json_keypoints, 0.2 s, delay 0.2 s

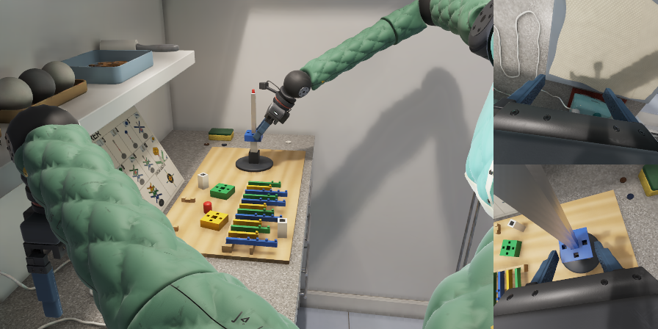R 654 -651 134, 60 -2 -80, -4 -100 0, 68. L 808 302 244, 0 0 -100, 0 100 0, 110. Base. Camera 488 787 642, 13 -91 -40, -99 -14 -2
{"right": {"points": [582.0, -648.2, 230.0, 656.0, -606.4, 134.4, 652.6, -694.8, 134.0]}, "left": {"points": [808.0, 302.2, 364.4, 807.7, 367.4, 244.5, 807.8, 237.4, 244.3]}, "base": [0.0, 0.0, 0.000]}

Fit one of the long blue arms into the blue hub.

{"right": {"points": [565.9, -613.0, 256.9, 637.1, -570.9, 159.4, 633.6, -659.3, 158.8]}, "left": {"points": [807.6, 302.5, 364.6, 807.4, 367.6, 244.6, 807.4, 237.6, 244.6]}}
